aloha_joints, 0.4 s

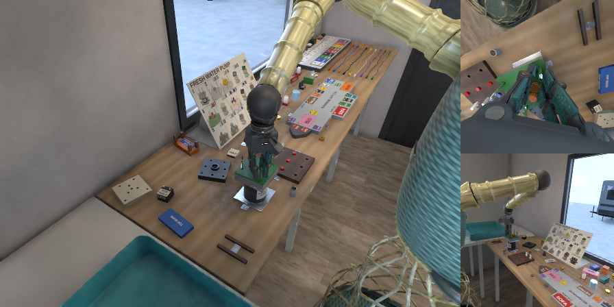R joints 110 22 61 121 -84 -62 -44, 556 43 158, 0 0 -100, 68 73 0, 17. Torso joints 712. Base. Camera 284 644 744, 41 -66 -63, -85 -53 0
[1.914, 0.379, 1.058, 2.108, -1.468, -1.089, -0.771, 0.15, 0.712, 0.000, 0.000, 0.000]

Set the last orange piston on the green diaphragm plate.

[1.913, 0.379, 1.055, 2.111, -1.472, -1.086, -0.767, 0.09, 0.712, 0.000, 0.000, 0.000]
